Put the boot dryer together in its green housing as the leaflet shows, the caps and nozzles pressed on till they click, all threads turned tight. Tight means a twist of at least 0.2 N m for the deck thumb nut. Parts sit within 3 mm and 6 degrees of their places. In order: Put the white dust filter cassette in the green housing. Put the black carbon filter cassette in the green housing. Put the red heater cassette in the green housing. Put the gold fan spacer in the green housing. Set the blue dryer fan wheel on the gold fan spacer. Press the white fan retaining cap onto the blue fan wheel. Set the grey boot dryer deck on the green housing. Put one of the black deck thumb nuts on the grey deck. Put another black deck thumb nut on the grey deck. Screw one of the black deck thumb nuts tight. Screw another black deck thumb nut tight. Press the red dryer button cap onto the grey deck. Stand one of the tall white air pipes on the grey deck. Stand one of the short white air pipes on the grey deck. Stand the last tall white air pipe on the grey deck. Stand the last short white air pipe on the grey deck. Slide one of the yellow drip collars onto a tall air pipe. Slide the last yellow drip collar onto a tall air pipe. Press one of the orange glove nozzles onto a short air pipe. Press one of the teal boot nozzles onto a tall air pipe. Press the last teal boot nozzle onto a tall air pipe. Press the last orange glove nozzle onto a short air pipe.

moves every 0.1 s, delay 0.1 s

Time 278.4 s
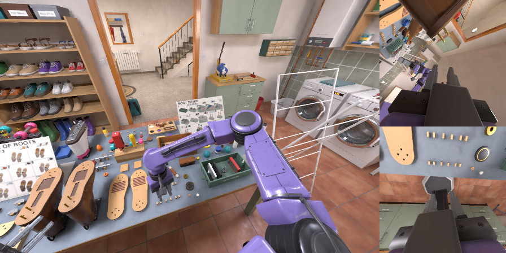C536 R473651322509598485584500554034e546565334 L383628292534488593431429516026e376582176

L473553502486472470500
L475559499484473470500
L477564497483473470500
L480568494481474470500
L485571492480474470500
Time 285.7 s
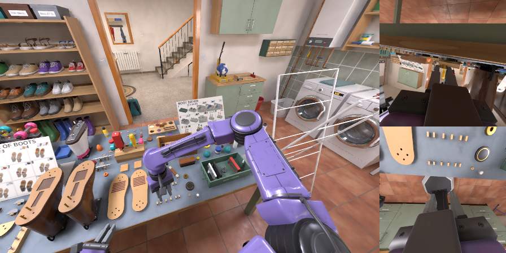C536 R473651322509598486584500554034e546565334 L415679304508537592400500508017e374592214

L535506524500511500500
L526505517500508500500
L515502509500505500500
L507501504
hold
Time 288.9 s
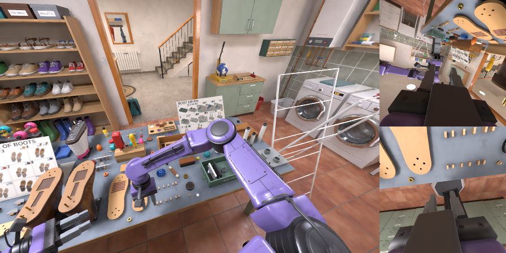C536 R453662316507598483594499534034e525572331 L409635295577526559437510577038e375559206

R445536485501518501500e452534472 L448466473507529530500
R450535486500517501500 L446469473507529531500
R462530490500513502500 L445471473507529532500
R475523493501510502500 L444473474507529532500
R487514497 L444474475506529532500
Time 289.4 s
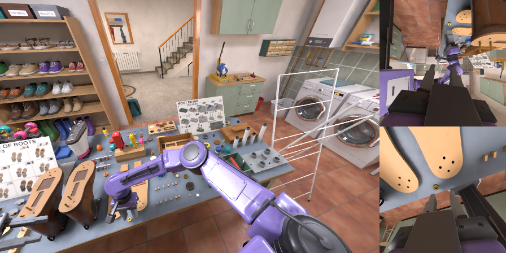C536 R430678310502598482600499508034e504588318 L385621283577557529479479596038e381544206

R495506499501503501500 L443475476506530532500
L442476476506530532500
L441476477506530531500
L440477478505531531500
L440477478505531530500
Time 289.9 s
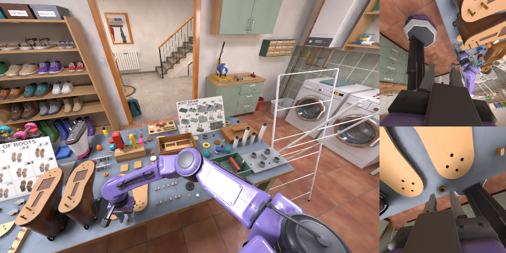C536 R428681309501599483600500504034e502589317 L361611273552585509530472591038e385538207

L440477479505532530500e504494495
L440477480504532529500e502497491
L443479482503531527500
L448481483502528524500
L459485487502523519500
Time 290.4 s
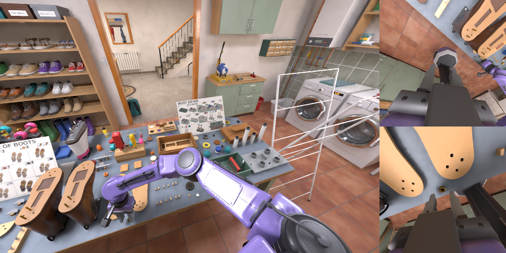C536 R428680309501599483600500504034e502588317 L339603266519598500571486569038e386537205

L470489491501517514500
L483493496500510509500
L492496498500505504500
hold
hold
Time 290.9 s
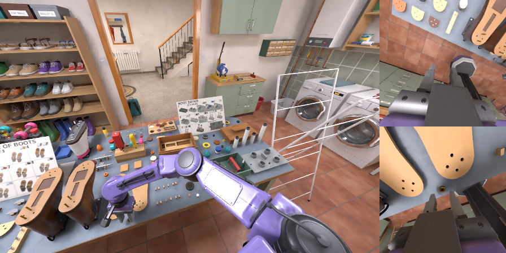C536 R428680309501599483600500504034e502588317 L327598262500600500586500551038e386537202

hold
R500507501
R501514502
R501518502
R501516502
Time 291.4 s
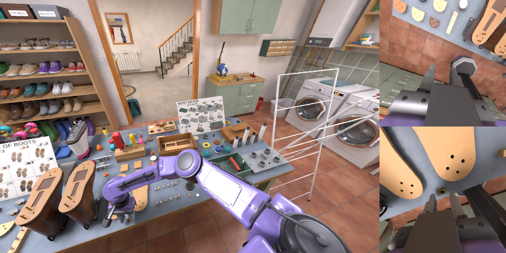C536 R428683310501599483600500504034e502590316 L327598262500600500587500550038e386537202

R500510501
hold
hold
R501500500500500500466
hold
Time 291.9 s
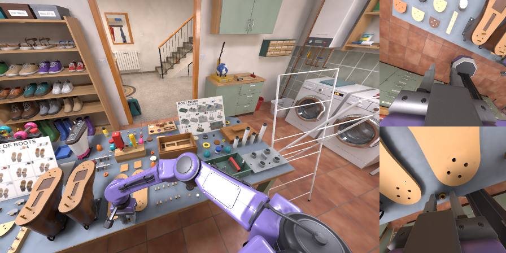C536 R428686310501599483600500504033e501592315 L327598262500600500587500550038e386537202

hold
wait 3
R501487501500499500500
R505473503500498500500
R516459509500496500500e521470522
R529453515499495500500
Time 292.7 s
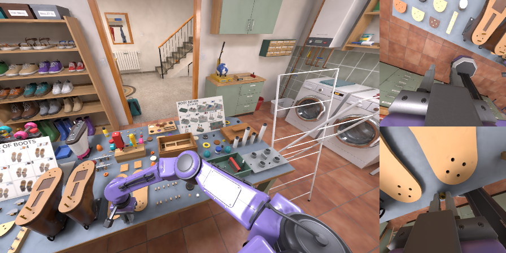C536 R429681311501599483600500506016e504587318 L327598262500600500587500550038e386537202

R543455522499494500500
R552460527499493499500e549465530
R558468530499493499500e554471527
R560473531500493499500e557476523
R562479532500493499500e559482519
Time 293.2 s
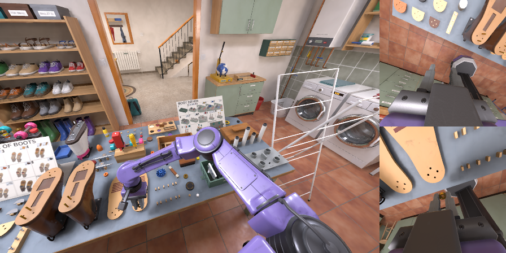C536 R445666319502599483599501514016e519575329 L327598262500600500587500550038e386537202

R563482533500493499500e560486515
R564485533499493499500e560490511
R565487534499493499500e560493507
R565489534500493499500e560493502
R565491534500493499500e559495498
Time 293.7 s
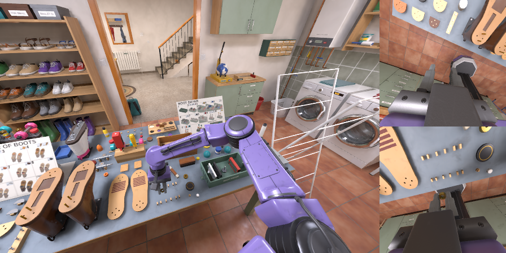C536 R470658333503599483597501523016e545569335 L327598262500600500587500550038e386537202

R565492534500493499500e557499495
R565494534500493499500e556502492
R566495534500493499500e554503489
R566496534500493499500e550505487
R566497534500494499500e546505485
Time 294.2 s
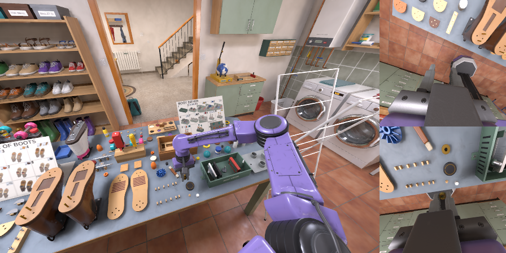C536 R500654348505599484594501533016e573569332 L327598262500600500587500550038e386537202

R565498534500494499500e542507484
R565500534500494499500e539510483
R566502534500493499500
R566505534500493499500
R565508534500493499500
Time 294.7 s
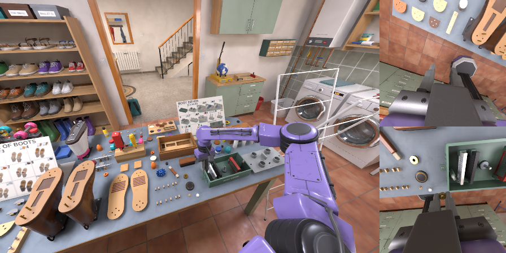C536 R524654360507599484591501541016e587572326 L327598262500600500587500550038e386537202

R563514533500493499500
R561520532500493499500
R553530528500494499500
R543536523500494500500
R528535515501495500500e498513503
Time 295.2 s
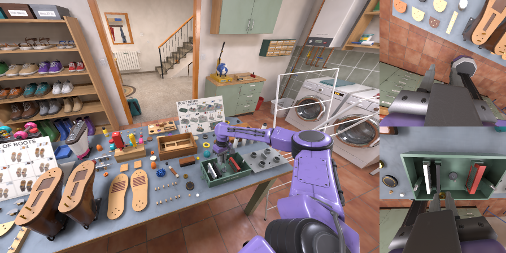C536 R549660374509598484587500550016e594575322 L327598262500600500587500550038e386537202

R516529508
R506518503
hold
hold
hold
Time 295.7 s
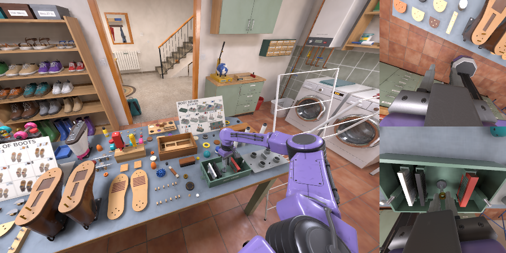C536 R557671378509598485584500554016e593579323 L327598262500600500587500550038e386537202

hold
R500502500
R500504499
R500506499
R500507499
R500507499
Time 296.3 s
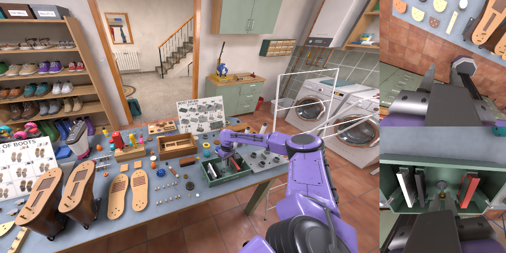C536 R557673378509599486584500554016e592580323 L327598262500600500587500550038e386537202

R500507500
R500507500
R500507500
R500507500
R500506500
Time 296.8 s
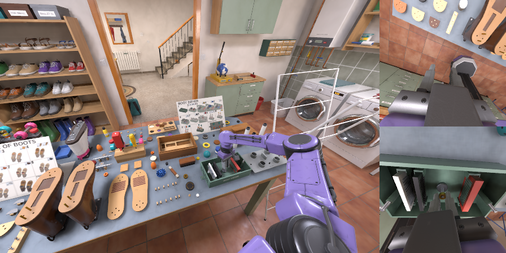C536 R557675377509598485584500554016e591580324 L327598262500600500587500550038e386537202

R500506500
R500507500
R500507500
R500507500
R500506500
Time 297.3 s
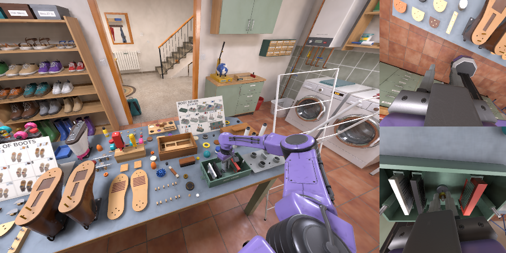C536 R557678378509599485584500554016e590581324 L327598262500600500587500550038e386537202

R501507500
R501507500
R500507500
R499506500
R500505500
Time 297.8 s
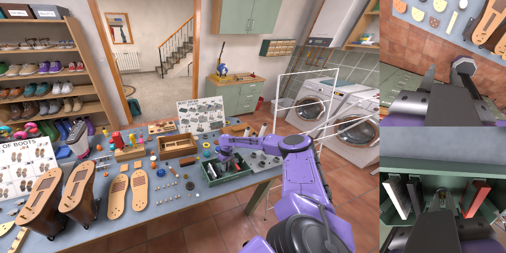C536 R557681378509599485584500554016e589582325 L327598262500600500587500550038e386537202

R500504499
hold
hold
hold
R500501500499500500510
R500497500
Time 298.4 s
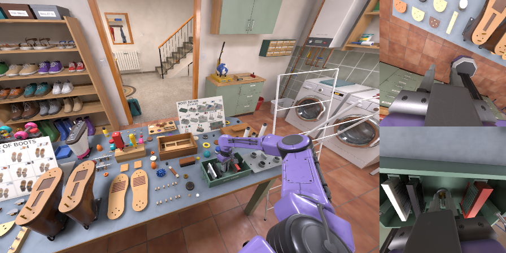C536 R557682378509599486584500554016e588582326 L327598262500600500587500550038e386537202

R499485500
R496471500
R484458499
R469451498e501486499
R453456497e489486506
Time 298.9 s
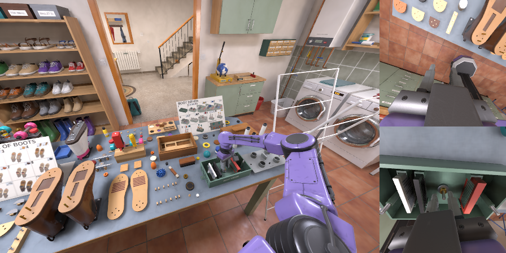C536 R555675377509598485584500554026e590580324 L327598262500600500587500550038e386537202

R441465497501500500500e478490513
R432478498504500502500
R428486498507500505540
R426493498510500507540
R426497499511500508538
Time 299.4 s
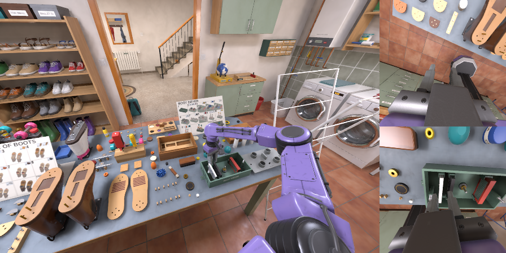C536 R528661376507599490584500554053e581574329 L327598262500600500587500550038e386537202

R425500499512500508500e467498512
R425503499512499508500e464503512
R425505499512499508500
R425507499511500508500
R426509499511500508500
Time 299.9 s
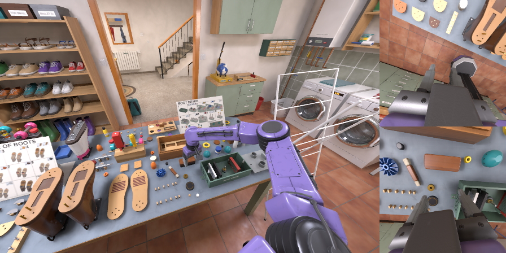C536 R501661376497600505584499554075e568574333 L327598262500600500587500550038e386537202

R426511499510500507500e448509506
R427514498507500505500
R429518498
R435523497
R444528498
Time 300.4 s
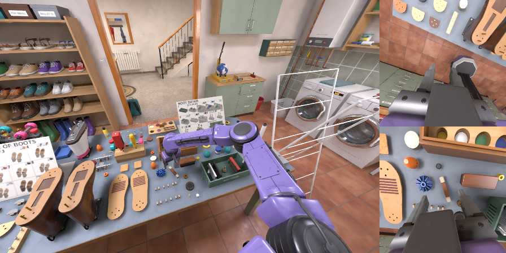C536 R470666376490598516584500554075e545577336 L327598262500600500587500550038e386537202

R461528498e459526489
R477525499e475523491
R491516500
R498509501
hold
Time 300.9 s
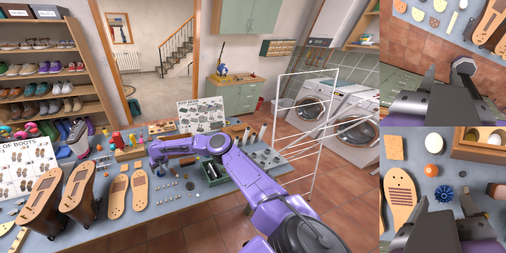C536 R454676375489598517584500554075e528587332 L327598262500600500587500550038e386537202

hold
hold
R501510500
R502519500
R503525500
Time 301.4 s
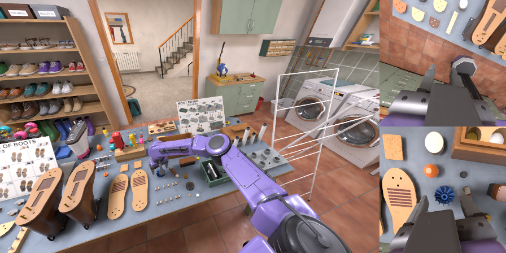C536 R454677375489598517584500554075e528588332 L327598262500600500587500550038e386537202

R502523500
R502516499
hold
hold
R500500500500500500460
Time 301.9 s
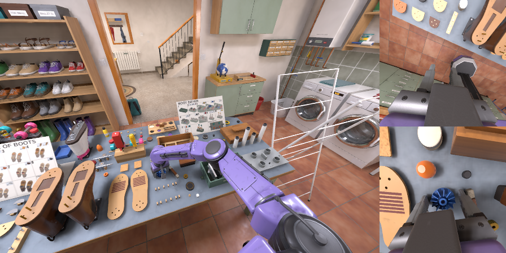C536 R455685375489598517584500554075e526592330 L327598262500600500587500550038e386537202

R500500500500500500460
R500500500500500500460
hold
hold
R500499500500500500460
R500499500500500500490
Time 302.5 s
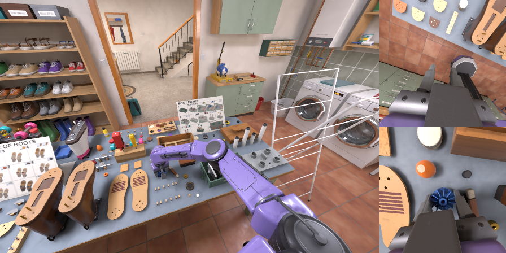C536 R455685375489598517584500554055e526592330 L327598262500600500587500550038e386537202

R500499500500500500490
R500500500500500500490
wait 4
R500488500
R501475500e512485505
R505458501
R513450501
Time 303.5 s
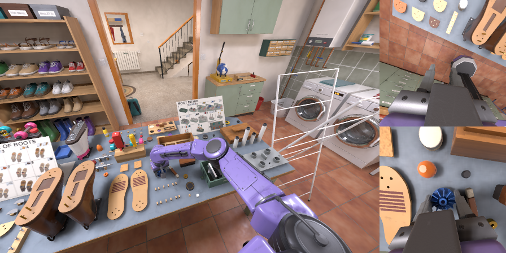C536 R455682375489598517584500554055e527590331 L327598262500600500587500550038e386537202

R530452502500500500500
R547462502e552470511
R561476502e561477508
R567487503e564484503
R570493503e565489498
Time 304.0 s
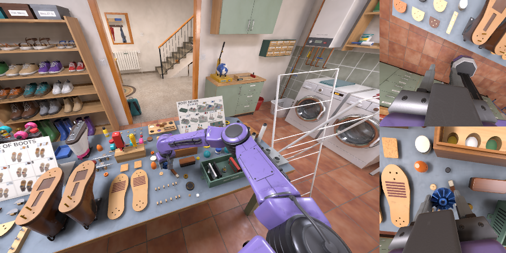C536 R468665376489598518584500554055e544577336 L327598262500600500587500550038e386537202

R571496503e563493494
R571496503e564497489
R571497503
R571497503
R571497503
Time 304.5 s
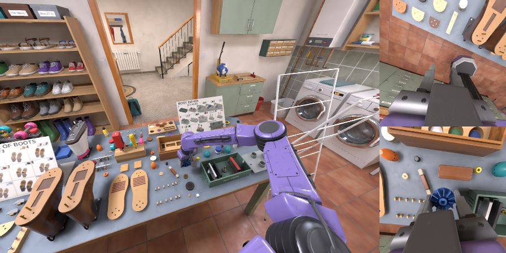C536 R496662377488598518584500554055e571574333 L327598262500600500587500550038e386537202

R572497503
R571497503
R571497503
R571497503
R570499504
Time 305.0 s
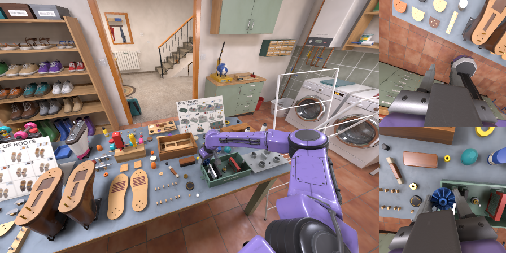C536 R526661378489598518584500554055e594575321 L327598262500600500587500550038e386537202

R568504504
R559517503
R546528502
R529532501
R515527501
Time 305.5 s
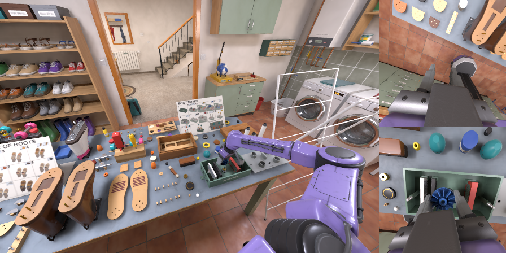C536 R552665380488598517584500554055e607581309 L327598262500600500587500550038e386537202

R505516501
R501508500
hold
hold
hold
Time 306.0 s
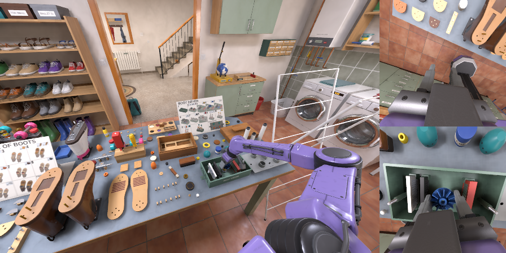C536 R556672380489598517584500554055e607581310 L327598262500600500587500550038e386537202

hold
R500501499
R500503499
R501505498
R501506499
R501507499
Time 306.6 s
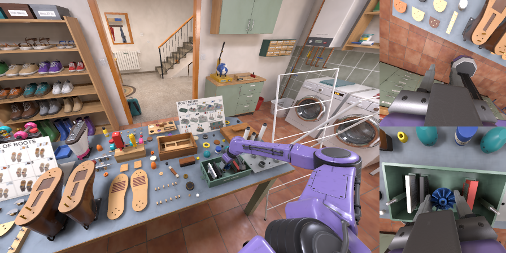C536 R556673379489598517584500554055e607582310 L327598262500600500587500550038e386537202

R500507500
R500507500
R500506500
R500506500
R500507500
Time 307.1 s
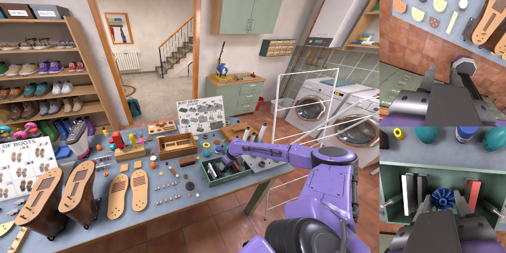C536 R556676379489598517584500554055e606581311 L327598262500600500587500550038e386537202

R500507500
R500507500
R500507500
R500507500
R500507499
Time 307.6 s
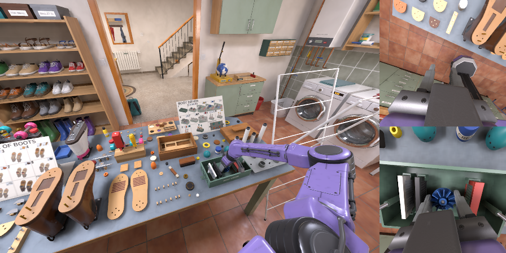C536 R556679379489598517584500554055e604581312 L327598262500600500587500550038e386537202

R500506499
R500505500
hold
hold
hold
R500500500500500500510
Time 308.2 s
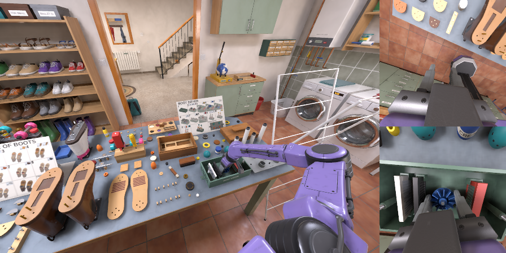C536 R556681379489598517584500554055e604581313 L327598262500600500587500550038e386537202

R500498500500500500509
R500489500
R499477498
R493463493499500499500
R484456485498500499500
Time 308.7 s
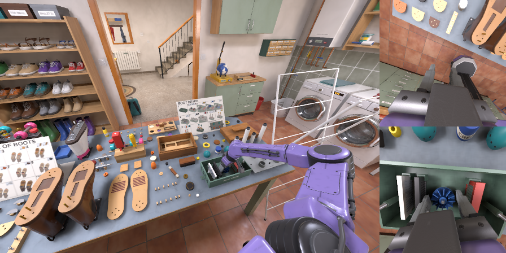C536 R556678379489598517584500554064e605581311 L327598262500600500587500550038e386537202

R472458476496500498500
R462466467495500497468
R455476461495500497500
R452484458496500497500
R451491456496500497500e486493517
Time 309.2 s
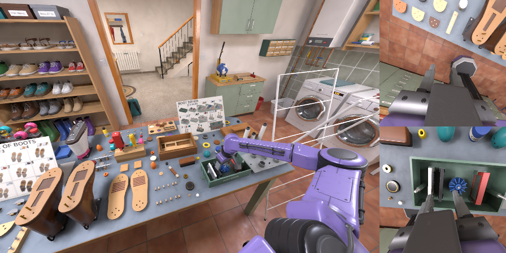C536 R544663369492599513584500554034e607581309 L327598262500600500587500550038e386537202

R450495456495500497500e481493522
R450501456495499497500
R451508456495499498500
R454520459495500498500
R459531463495500498500
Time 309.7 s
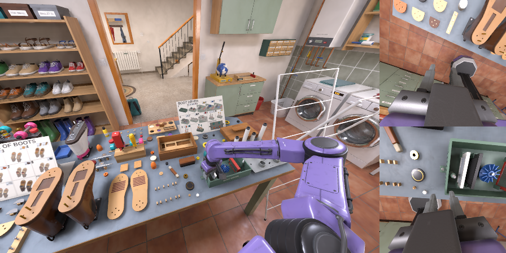C536 R524661351496600507584499554032e599577318 L327598262500600500587500550038e386537202

R469540472495500498500
R479544481496500498500e464510521 Le500499500
R489539489
R495530495498500499500
R499517498
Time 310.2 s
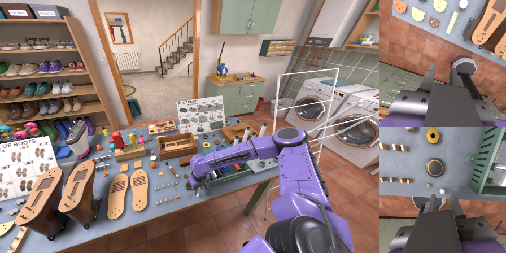C536 R511676340500600501584500554032e583578328 L327598262500600500587500550038e386537202

hold
hold
hold
R502507500
R503514499
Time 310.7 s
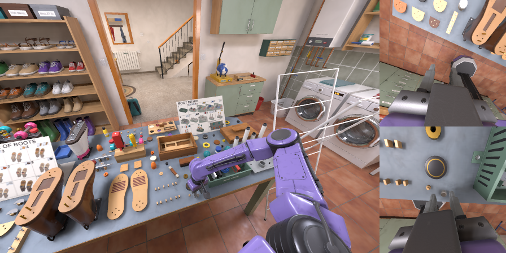C536 R511680340500600500584500554032e580580330 L327598262500600500587500550038e386537202

R503519499
R502517500
R501511500
R500505500
hold
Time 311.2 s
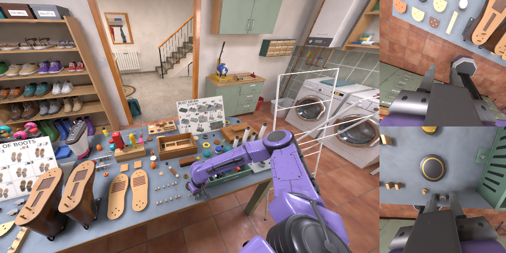C536 R512687339500600500584500554032e578582330 L327598262500600500587500550038e386537202

R500500500500500500468
R500500500
hold
hold
hold
hold
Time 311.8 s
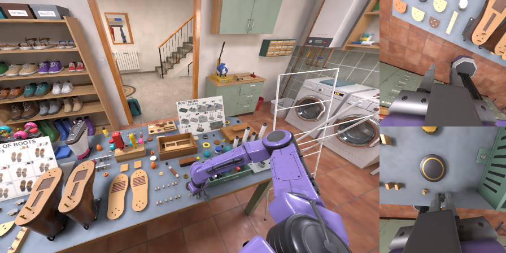C536 R511687339500600500584500554014e578582330 L327598262500600500587500550038e386537202

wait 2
R501487500
R502473502e515492494
R508455507
R516447514500500500500
R528447524
R537455532
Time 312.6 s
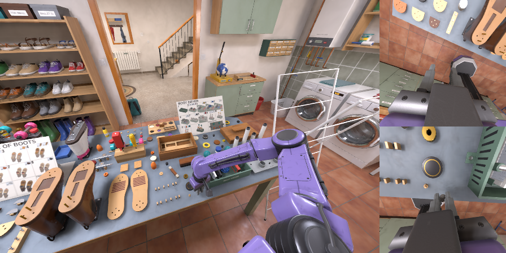C536 R515673342500600500584500554014e589577325 L327598262500600500587500550038e386537202

R545467539
R550478543
R553487546
R554494547
R554500547
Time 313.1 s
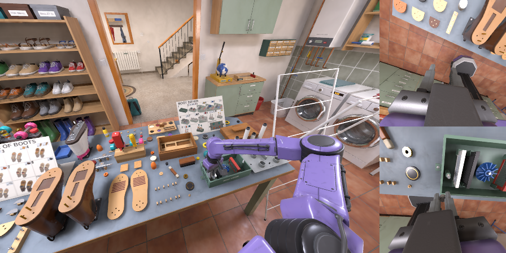C536 R531661357500600500584501554014e599577317 L327598262500600500587500550038e386537202

R553506546
R548516542
R541524536e497506504
R528528524
R515525514
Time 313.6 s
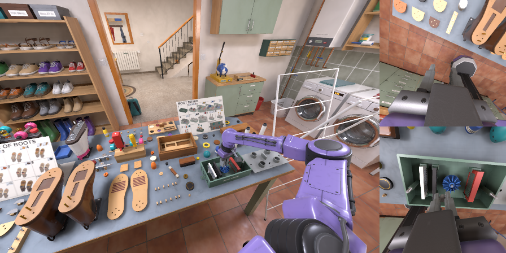C536 R554666376500600499584501554014e601579316 L327598262500600500587500550038e386537202

R505516506
hold
hold
hold
hold
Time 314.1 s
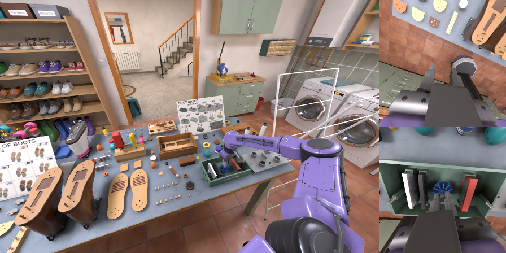C536 R556671378500600500584500554014e600579317 L327597262500600500587500550038e386536202

R500501500
R500503500
R500505500
R500506499
R500507499
R501507500
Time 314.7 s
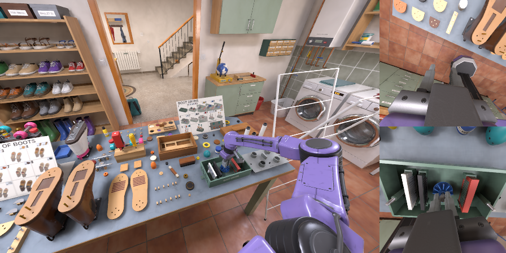C536 R556672378500600500584500554014e599579317 L327598262500600500587500550038e386536202

R501507500
R501507500
R500507500
R500507500
R500507500
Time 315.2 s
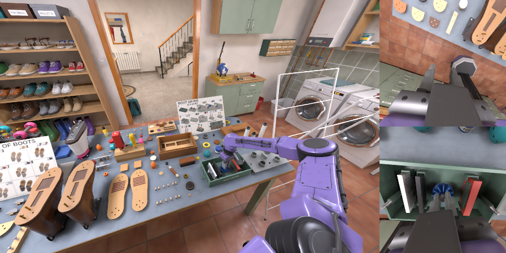C536 R556675378500600500584500554014e598580318 L327598262500600500587500550038e386536202

R500509500
R500511500
hold
hold
hold
